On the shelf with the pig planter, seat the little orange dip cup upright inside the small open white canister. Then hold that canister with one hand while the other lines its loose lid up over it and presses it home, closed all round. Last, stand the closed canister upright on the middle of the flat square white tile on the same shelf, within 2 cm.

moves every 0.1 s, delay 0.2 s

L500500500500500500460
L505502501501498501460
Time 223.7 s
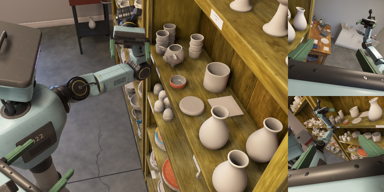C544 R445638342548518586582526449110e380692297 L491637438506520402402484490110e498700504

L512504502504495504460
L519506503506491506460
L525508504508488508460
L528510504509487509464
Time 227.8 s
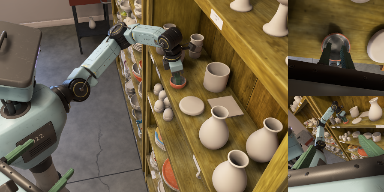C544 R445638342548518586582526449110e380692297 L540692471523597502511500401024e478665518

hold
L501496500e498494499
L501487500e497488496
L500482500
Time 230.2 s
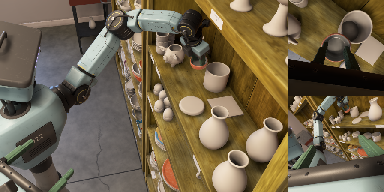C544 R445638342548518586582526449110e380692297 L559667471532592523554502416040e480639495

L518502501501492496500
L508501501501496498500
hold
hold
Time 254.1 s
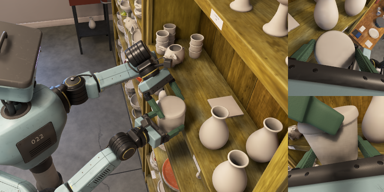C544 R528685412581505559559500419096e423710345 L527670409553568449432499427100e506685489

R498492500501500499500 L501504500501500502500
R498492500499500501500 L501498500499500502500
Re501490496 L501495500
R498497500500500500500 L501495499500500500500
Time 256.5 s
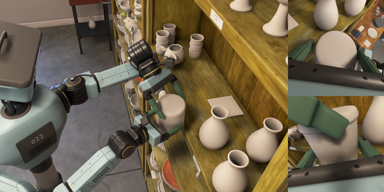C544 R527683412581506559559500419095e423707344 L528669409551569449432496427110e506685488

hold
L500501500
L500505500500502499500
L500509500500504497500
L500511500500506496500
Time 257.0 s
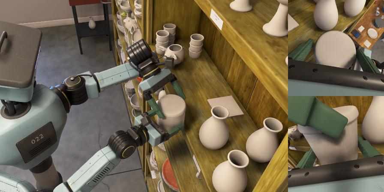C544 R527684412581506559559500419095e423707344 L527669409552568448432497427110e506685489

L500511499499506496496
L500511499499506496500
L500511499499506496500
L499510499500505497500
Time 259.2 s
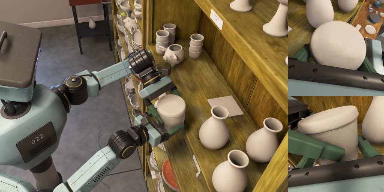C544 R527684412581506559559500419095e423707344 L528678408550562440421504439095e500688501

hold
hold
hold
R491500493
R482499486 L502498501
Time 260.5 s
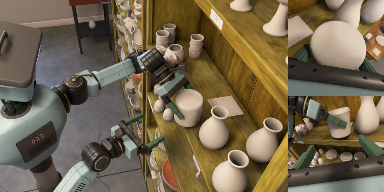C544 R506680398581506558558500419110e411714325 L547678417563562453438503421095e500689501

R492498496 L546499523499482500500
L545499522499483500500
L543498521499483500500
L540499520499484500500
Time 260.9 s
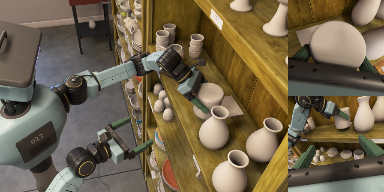C544 R498679393581506558558500419110e406715319 L567678426573562470460502408095e503690496

L530502515499487499500
L519506510499492499500
R499500500 L509509505500496499500
L502508502500499500515
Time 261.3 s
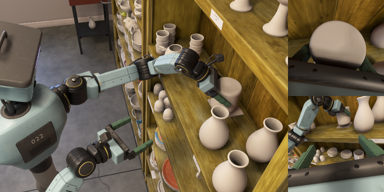C544 R498678393581506558559500419110e406715319 L584679434577562486482500402095e506690489

L499505500
hold
L499501499500500500500
hold
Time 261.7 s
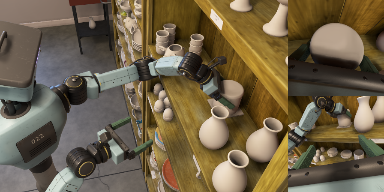C544 R498678393581506559559500419110e406715319 L586682436578562489486500401110e506691490

hold
hold
L490492501
L481485503
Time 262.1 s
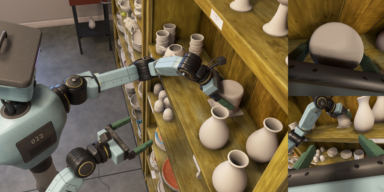C544 R498678393581506559559500419110e406715319 L586682435578562489486500401110e506691490

L473479504
L469478504e496491507
L464480503
L459484503
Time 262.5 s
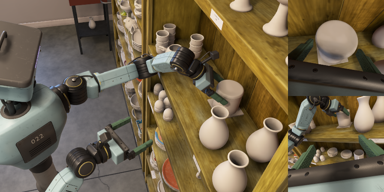C544 R498678393581506559559500419110e406715319 L577676437578562488486500401110e505690492

L456489503
L457492503
L467494502
L478496501501500500500
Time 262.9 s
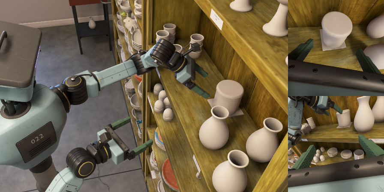C544 R498678393581506559559500419110e406715319 L562670438578562488486500401110e503687496

L489499500
hold
hold
hold
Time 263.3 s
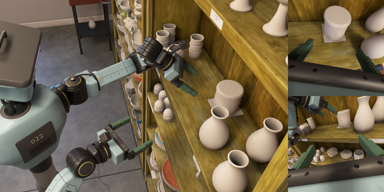C544 R498678393581506559559500419110e406715319 L551668439578561489485500401110e502686498

hold
hold
hold
hold
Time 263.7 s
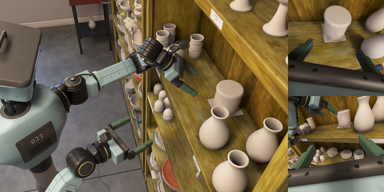C544 R498678393581506559559500419110e406715319 L551668439578562489485500401110e502686498

hold
hold
hold
hold
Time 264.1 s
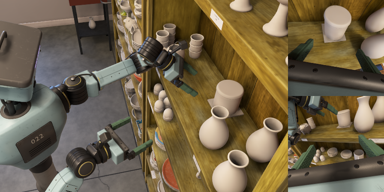C544 R498678393581506559559500419110e406715319 L551668439578562489485500401110e502686498

done
